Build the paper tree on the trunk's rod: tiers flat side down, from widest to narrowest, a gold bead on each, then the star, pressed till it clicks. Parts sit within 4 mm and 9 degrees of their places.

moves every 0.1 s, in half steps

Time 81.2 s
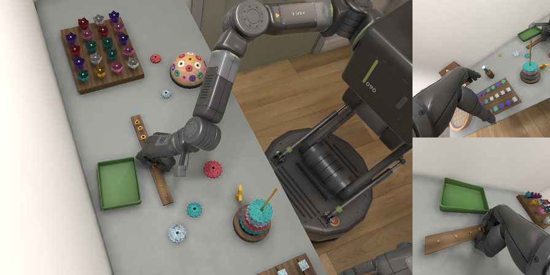C562 R489746355494599487405498530005t517532606i518560607m506543572r490541564l479539558e543673425 L593673279497600508592500539096t515512623i521394624m504394625r487393622l472396602e683668277

R501470503i500498500m500500497l500500498
R507444498r499501498
R518420492500498500500t500502499i500498499l500501499
R537410481500494500500
R555408471500488500500
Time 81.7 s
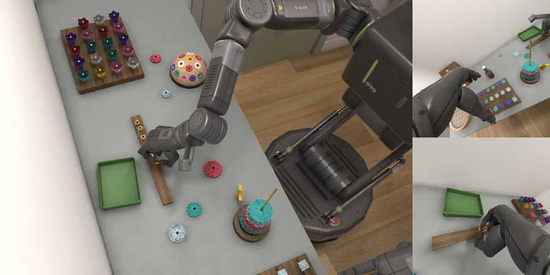C562 R492732354494599487404498529003t518533606i518560608m507543569r490541561l479540555e544666426 L593673279497600508592500539096t515512623i521394624m504394625r487393622l472396602e683668277

R569414463500482500500
R574418461500478500500
R575418459500474500500e520450492
R575418459500472500500
R572418460500472500500
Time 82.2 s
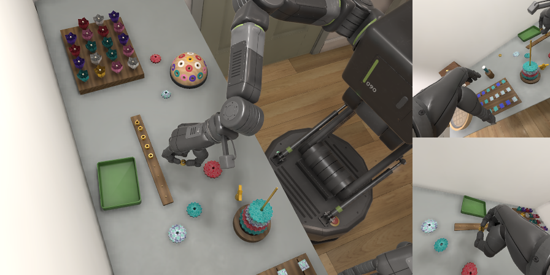C562 R509712344496599486401497510003t518533606i518560608m507543569r490541561l479540555e548653426 L593673279497600508592500539096t515512623i521394624m504394625r487393622l472396602e683667277

R574420461501472498500
R572418460499474497500
R575418459499474497500
R572418460500476500500
R572418460500478500500
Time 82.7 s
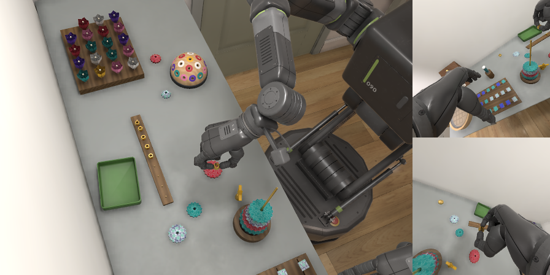C562 R527693333499599486401498488003t518533606i518560608m507543569r490541561l479540555e554644423 L593673279497600508592500539096t515512623i521394624m504394625r487393622l472396602e683667277

R575420459500482500500
R577426458498486499500
R582438458
R584458456
R574482461500500500500t499501500i500497498
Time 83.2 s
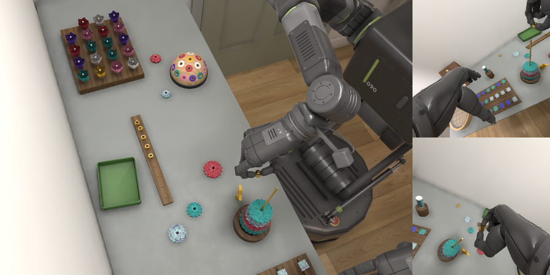C562 R546677322501599486402498479003t518533606i518560608m507543569r490541561l479540555e563637414 L593673279497600508592500539096t515512623i521394624m504394625r487393622l472396602e683667277

R558498470
R534504483
R515504495
R504500501
hold
